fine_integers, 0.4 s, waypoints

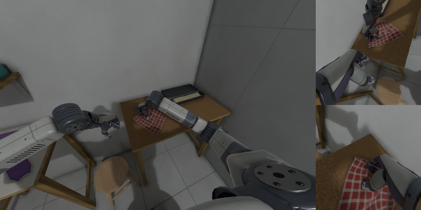R 620 -150 16, 0 0 -100, 97 23 1, 49, tips 15 15 124, 21 78 126, 4 79 125, -12 80 122, -27 82 109. L 509 40 92, 0 -1 -100, -77 64 0, 46, tips 15 -16 124, 21 -77 126, 4 -77 125, -13 -78 122, -28 -79 109. Camera 127 -34 521, 71 -31 -63, -40 -92 0
62024,-14973,1579,19427,24678,97,4889,1472,1481,12443,2060,7816,12572,417,7925,12522,-1249,7976,12154,-2731,8176,10881,50916,4024,9247,13264,-28444,109,4604,1506,-1605,12445,2124,-7717,12579,399,-7703,12519,-1251,-7784,12163,-2807,-7949,10909

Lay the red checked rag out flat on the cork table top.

66719,-13502,1350,23214,21226,-17,5039,1484,1521,12445,2161,8120,12575,413,7933,12535,-1252,7907,12152,-2729,8181,10878,50985,4018,9224,13256,-28434,112,4552,1523,-1613,12447,2120,-7644,12626,402,-7709,12516,-1249,-7803,12166,-2840,-7871,10963
